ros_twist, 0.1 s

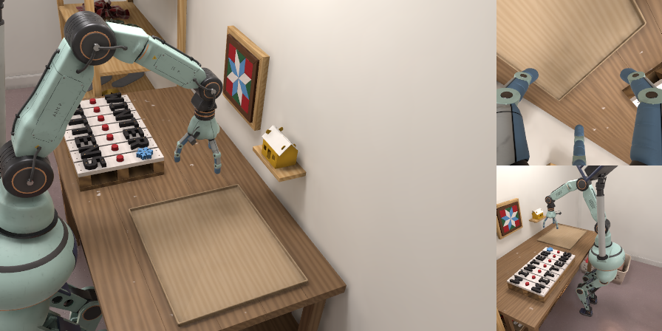R 463 12 196, -1 1 -100, -25 97 1, 134, tips 0 -75 147, 65 37 147, -65 37 147. Base. Camera -56 -1130 1077, 42 70 -58, 89 -45 9

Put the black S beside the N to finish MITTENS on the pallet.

finished: true
